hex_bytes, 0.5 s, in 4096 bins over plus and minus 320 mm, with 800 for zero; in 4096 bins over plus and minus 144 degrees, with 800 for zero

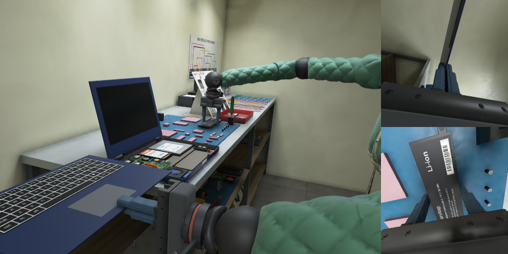R 123 310 1463, 0 100 0, 93 0 -37, 63. L -99 254 456, -93 0 37, 0 -100 0, 3. Base. Camera 343, 1 23 97, 100 -6 0

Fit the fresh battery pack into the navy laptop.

7F37F87958037FE80083A7FF7FF803800800800FFF800800800
